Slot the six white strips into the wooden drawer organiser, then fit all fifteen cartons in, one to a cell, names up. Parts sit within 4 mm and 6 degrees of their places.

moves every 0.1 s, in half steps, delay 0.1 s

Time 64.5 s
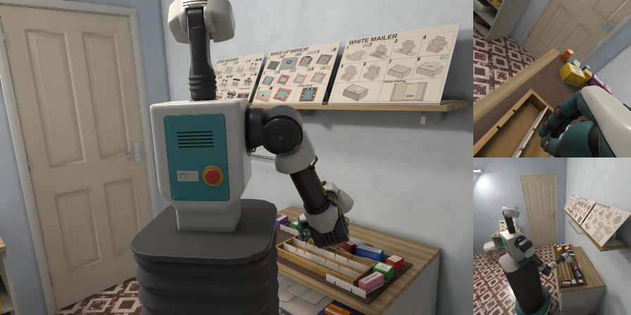C512 R557653562482597515427477565000t515541624i524550625m507551625r490541562l478540556e557601468

R485518530511524510500
R489522521507516505500
R495514509506508503500
hold
hold
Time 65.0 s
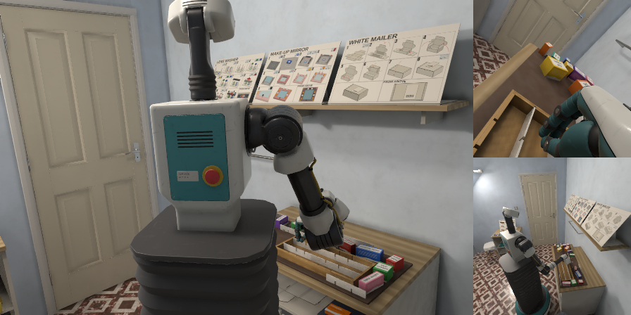C512 R555657567480595523437469572000t515541624i524550625m507551624r490541562l478540556e554603468

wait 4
R498496498
hold
hold
hold
Rt500502499m499499500
Rt500499500i500502500m500502500r500500502l501499501
Rt500497500i500505500m500505500l500500502
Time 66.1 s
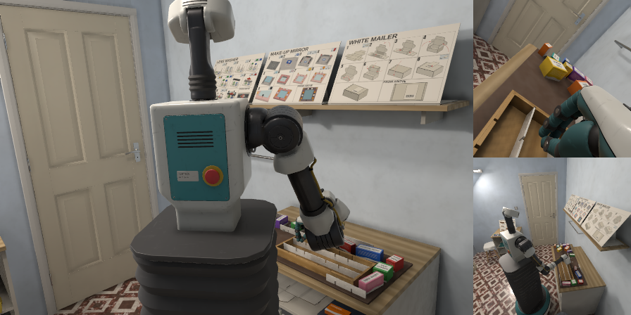C512 R555657567480595523437469571000t515541624i524550625m506551625r490541562l478540556e554603468

Rt500496500i501507500m500506500r500500502
Ri500505500m500505501r500500502l500500502
Rl501499502
Rl501499501
Rr500499501
